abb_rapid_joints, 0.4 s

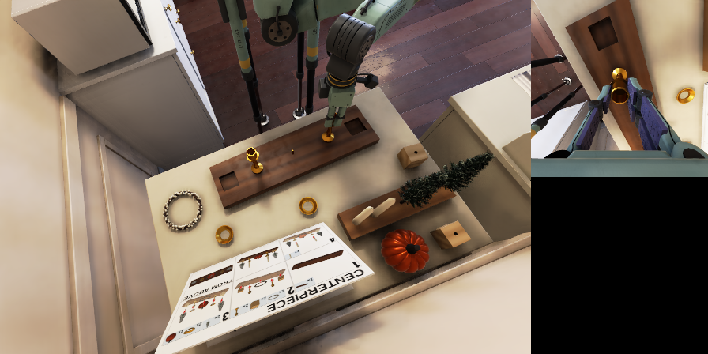R joints -87 103 67 130 -115 -99 48, 538 106 151, 0 0 -100, 99 -10 0, 26. Torso joints 618. Base. Camera 932 -61 754, -37 -6 -93, 12 99 -12
MoveAbsJ [-87.0,102.6,66.9,130.4,-114.7,-98.7,48.1], vmax, fine, tool0;
g_MoveTo 26.0;
Set_torso [618.0];
Set_base [0.0,0.0,0.0];

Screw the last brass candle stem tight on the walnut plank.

MoveAbsJ [-86.7,101.9,66.7,130.1,-114.3,-99.3,99.1], vmax, fine, tool0;
g_MoveTo 16.1;
